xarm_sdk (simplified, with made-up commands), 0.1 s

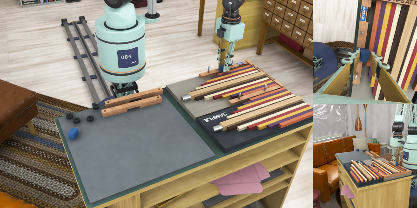R 529 393 73, 0 -1 -100, 100 8 0, 33. Camera 1735 -456 927, -74 29 -61, 37 93 0
arm.set_servo_cartesian([529.5, 392.8, 73.3, 180.0, 0.3, 94.8])
arm.set_gripper_position(158)

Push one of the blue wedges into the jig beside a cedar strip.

arm.set_servo_cartesian([529.8, 393.7, 78.3, 180.0, 0.3, 94.8])
